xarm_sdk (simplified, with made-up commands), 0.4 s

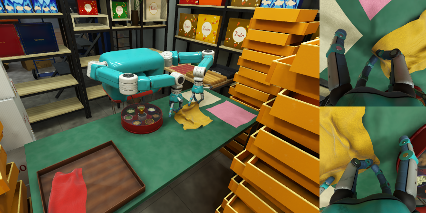R 427 75 61, 7 0 -100, -91 -40 -6, 0, tips 0 -9 122, 75 0 122, 0 3 118, -75 0 122. L 418 277 63, 6 1 -100, 99 9 6, 0, tips 0 18 121, 76 0 122, 0 7 117, -79 0 121. Base. Camera 1097 -560 648, -68 52 -52, 59 81 4
right.set_servo_cartesian([427.1, 75.0, 61.2, -176.5, -1.7, -66.5])
right.set_gripper_position(0)
right.move_thumb(0.0, -8.6, 121.7)
right.move_index(75.4, 0.0, 122.0)
right.move_middle(0.0, 2.9, 118.2)
right.move_ring(-75.5, 0.0, 121.8)
left.set_servo_cartesian([417.5, 276.6, 62.6, 176.4, -0.1, 95.0])
left.set_gripper_position(0)
left.move_thumb(0.0, 18.2, 121.4)
left.move_index(75.7, 0.0, 121.6)
left.move_middle(0.0, 7.1, 116.5)
left.move_ring(-78.6, 0.0, 121.0)
base.move(0.0, 0.0, 0.0)

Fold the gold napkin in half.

right.set_servo_cartesian([401.2, 74.7, 36.2, -179.2, -0.6, -61.6])
right.move_thumb(0.0, 14.3, 105.0)
right.move_index(75.3, 0.0, 122.1)
right.move_middle(0.0, -22.6, 95.4)
right.move_ring(-75.9, 0.0, 121.5)
left.set_servo_cartesian([390.4, 276.9, 39.0, 179.3, -0.2, 94.9])
left.move_thumb(0.0, -3.5, 107.7)
left.move_index(75.3, 0.0, 121.7)
left.move_middle(0.0, 29.6, 94.0)
left.move_ring(-78.3, 0.0, 121.1)
base.move(0.2, 0.0, 0.0)
